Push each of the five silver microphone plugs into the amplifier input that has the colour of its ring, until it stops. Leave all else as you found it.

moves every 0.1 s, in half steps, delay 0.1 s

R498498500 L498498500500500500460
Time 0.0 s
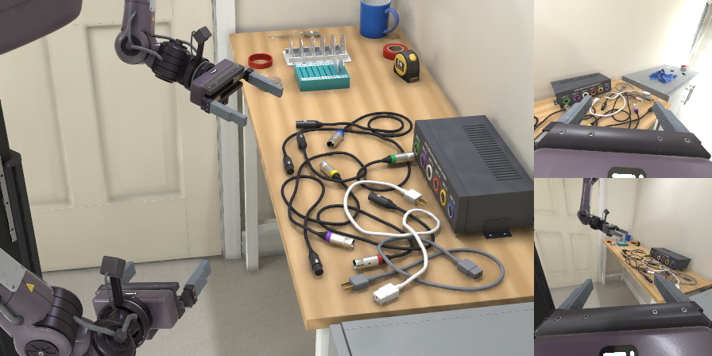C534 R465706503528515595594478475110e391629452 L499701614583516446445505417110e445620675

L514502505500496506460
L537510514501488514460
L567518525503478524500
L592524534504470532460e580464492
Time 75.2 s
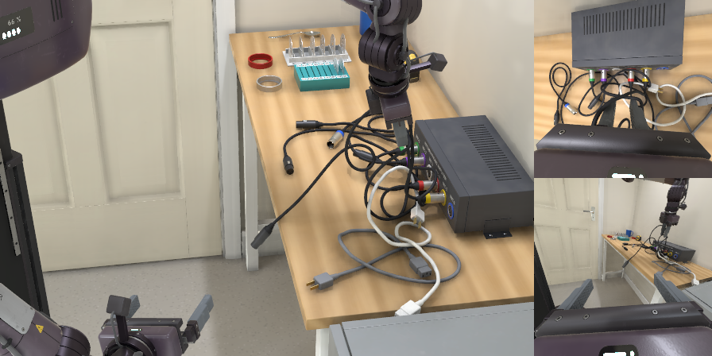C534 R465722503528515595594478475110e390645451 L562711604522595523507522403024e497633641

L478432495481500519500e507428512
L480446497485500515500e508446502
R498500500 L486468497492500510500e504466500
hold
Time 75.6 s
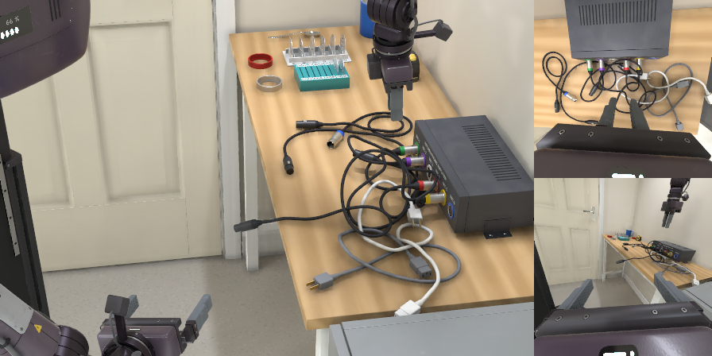C534 R465722503528515595594478475110e390645451 L558698603510599510505509401024e499618645

L498498500
hold
hold
hold
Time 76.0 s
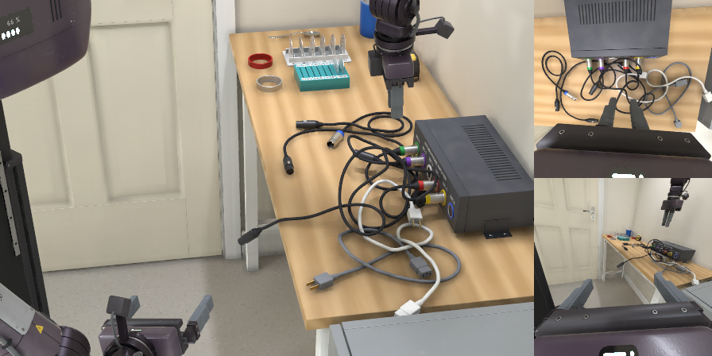C534 R465723503528515595594478475110e390646451 L558698603509599509504509401024e499616645

hold
L494496498
hold
hold
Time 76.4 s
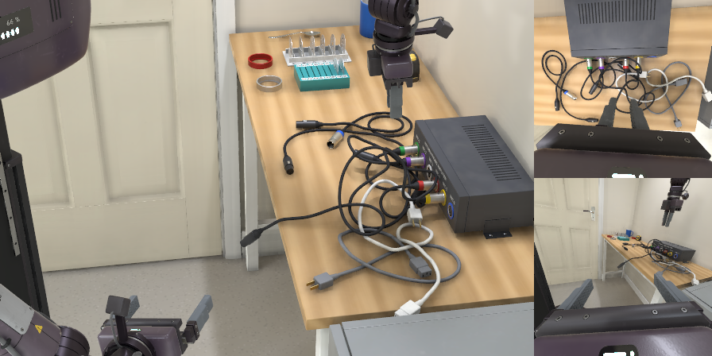C534 R465723503528515595594478475110e390646451 L558698603509599510504509401024e499616645

hold
hold
hold
hold
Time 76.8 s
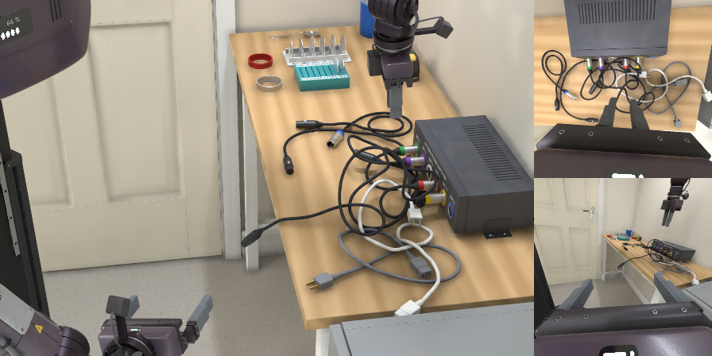C534 R465723503528515595594478475110e390646451 L558698603509599510504509401024e499616645

hold
hold
hold
L489510521494490498512
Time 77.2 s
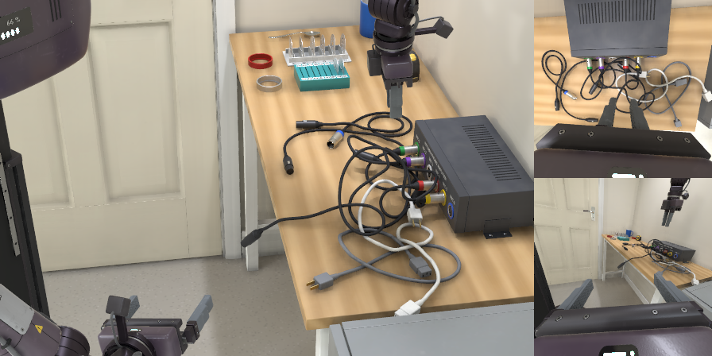C534 R465723503528515595594478475110e390646451 L558698603509599510504509401024e499616645

L480526545488478495500
L472538573482468491500
L468548589478462491500
L463552596476458491500
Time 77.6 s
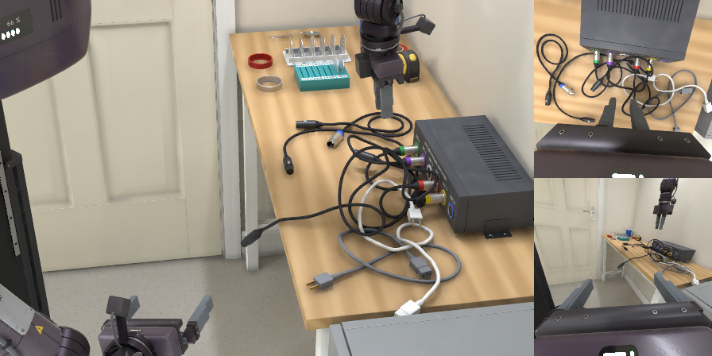C534 R465723503528515595594478475110e390646451 L554705614513599502523499403024e491615655

L463552596474456493500
L465552594474456495500
L465552594474458495500
L465554596474458497500
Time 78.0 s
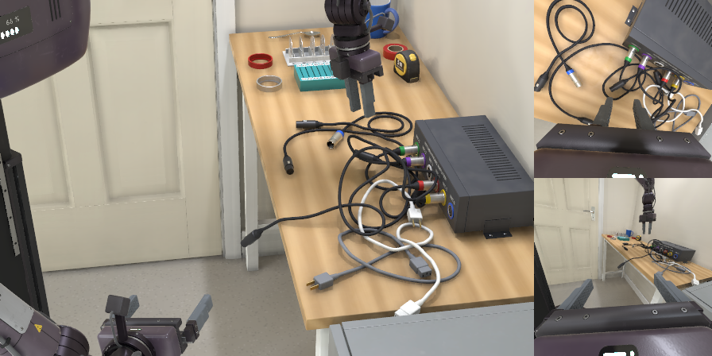C534 R465722503528515595594478475110e390646451 L547717636519598488553480418036e477609668

L465552598472458499500
L465550594472460501500e486502509
L466548588474464501500
L475536569480472501500
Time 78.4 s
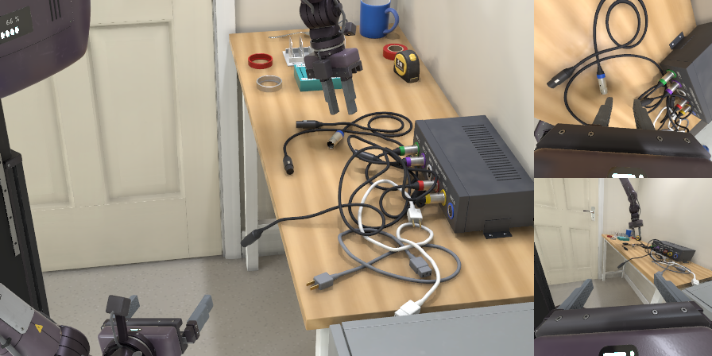C534 R465722503528515595594478475110e390646451 L540729657525594475575465444036e471606671

L480524547486480501500
L489510521
hold
hold
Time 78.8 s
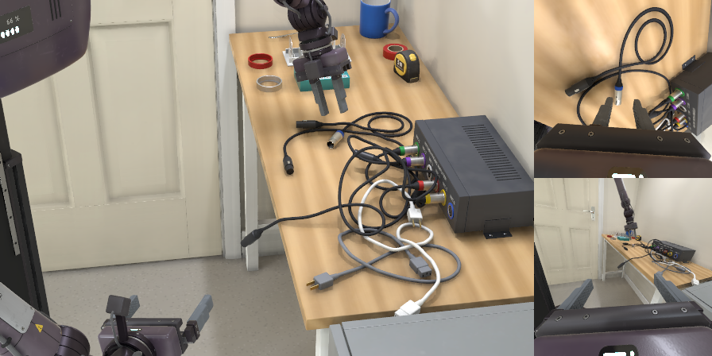C534 R465722503528515595594478475110e390646452 L536734666527591470582461457036e472608670

L500522496500500500487
L502544492
L507550488
L504544490
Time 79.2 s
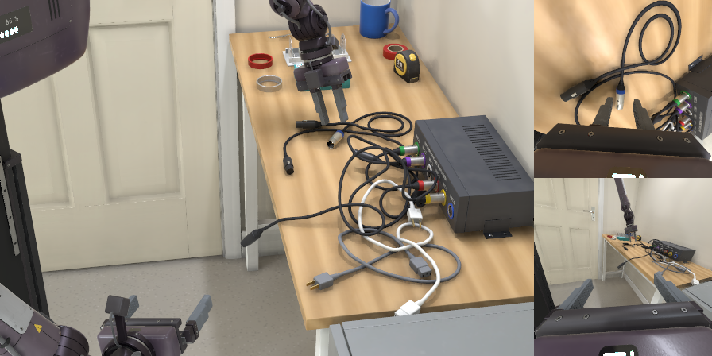C534 R465722503528515595594478475110e390646452 L537740665527591469582462457029e476612668

L502534492502500498500
L500522496
L498508498
hold
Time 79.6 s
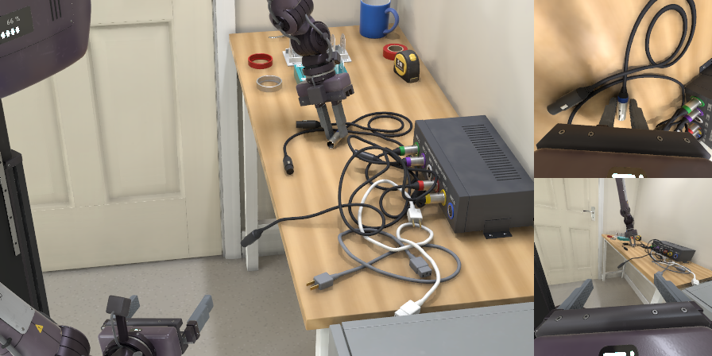C534 R465722503528515595594478475110e390646452 L538747663528591470581461457023e483618662

L498502500500500500477
hold
hold
hold
hold
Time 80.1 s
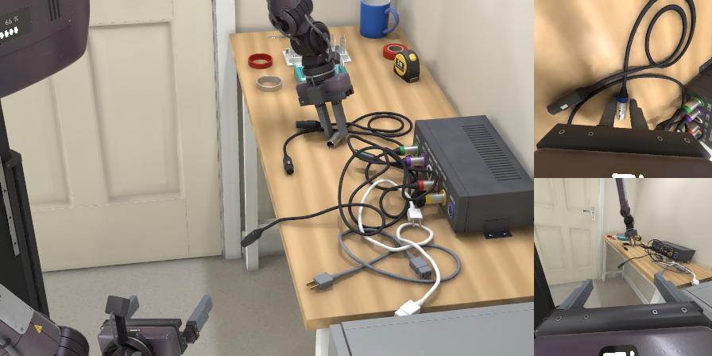C534 R465723503528515595594478475110e390646452 L538747663528591470582461457019e483618662

hold
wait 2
L491480486500498500500
L483458469500496500500
Re504502502 L488440449494482506500e454454534
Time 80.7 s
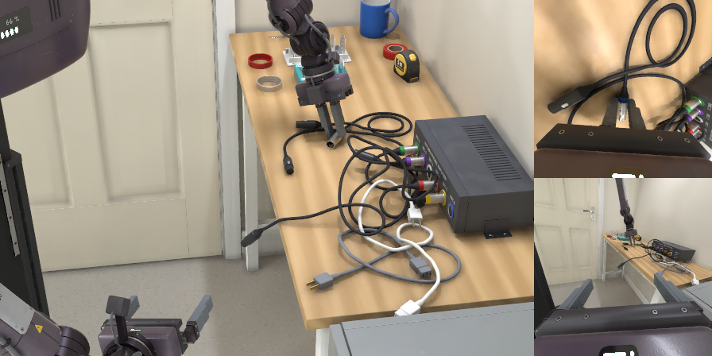C534 R465723503528515595594478475110e390646452 L538746662528591470582461457017e482616664

L497432436487466513500
L505434434485458517500
L513436435485454517500
L513438439485452519500
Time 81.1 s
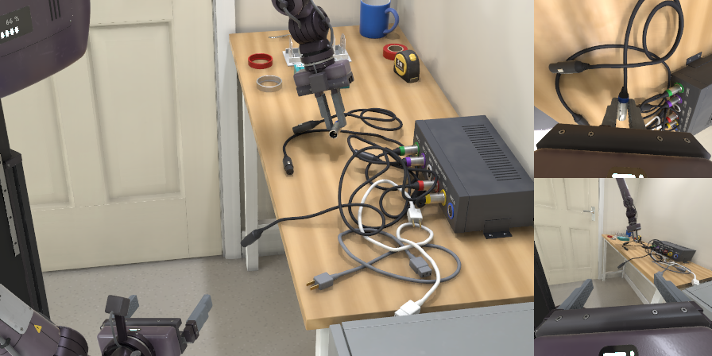C534 R465722503528515595594478475110e391646452 L537733649527591470592466480017e472607670

L513440441485452519500
L513448443485454517500
L515456441485454517500
L517468439485454519500
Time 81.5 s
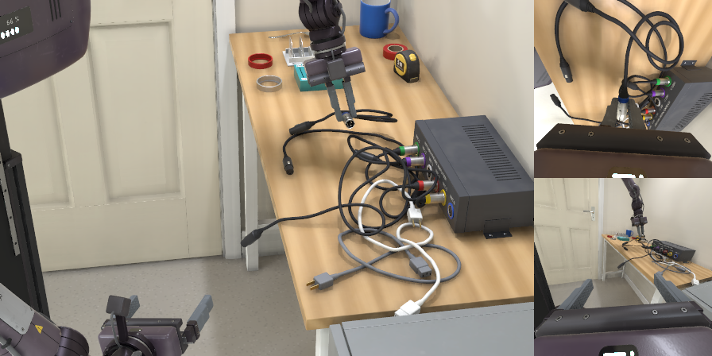C534 R465722503528515595594478475110e391646452 L541720636525592469596480518017e468605672

L519480439487454519500
L521490439487452519500
L521494439487452519500
L519496439487454519500
